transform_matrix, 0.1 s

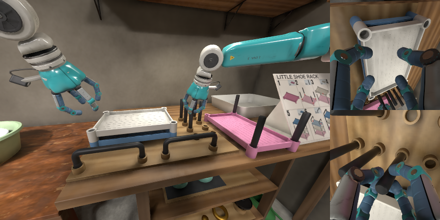R 550 -307 117, 37 -1 -93, -63 73 -26, 17, tips 0 -12 123, 16 0 124, 0 19 124, -13 0 123. L 553 72 180, 43 -26 -87, 76 62 18, 50, tips 0 32 123, 32 0 123, 0 -32 123, -32 0 123. Base. Head -21 20. Camera 164 -33 277, 88 -34 -34, -36 -93 0
right matrix: -0.677 -0.635 0.373 0.550 -0.686 0.728 -0.006 -0.307 -0.267 -0.260 -0.928 0.117; gripper: 0.017; thumb: 0.000 -0.012 0.123; index: 0.016 0.000 0.124; middle: 0.000 0.019 0.124; ring: -0.013 0.000 0.123
left matrix: -0.491 0.760 0.425 0.553 0.737 0.623 -0.262 0.072 -0.465 0.184 -0.866 0.180; gripper: 0.050; thumb: 0.000 0.032 0.123; index: 0.032 0.000 0.123; middle: 0.000 -0.032 0.123; ring: -0.032 0.000 0.123
base: 0.000 0.000 0.000
head: -0.367 0.343

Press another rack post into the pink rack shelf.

right matrix: -0.677 -0.635 0.372 0.550 -0.686 0.728 -0.006 -0.306 -0.267 -0.260 -0.928 0.126; gripper: 0.024; thumb: 0.000 -0.018 0.122; index: 0.022 0.000 0.123; middle: 0.000 0.024 0.123; ring: -0.019 0.000 0.122
left matrix: -0.491 0.760 0.425 0.553 0.737 0.623 -0.262 0.072 -0.464 0.184 -0.866 0.180; gripper: 0.051; index: 0.032 0.000 0.122
head: -0.365 0.343
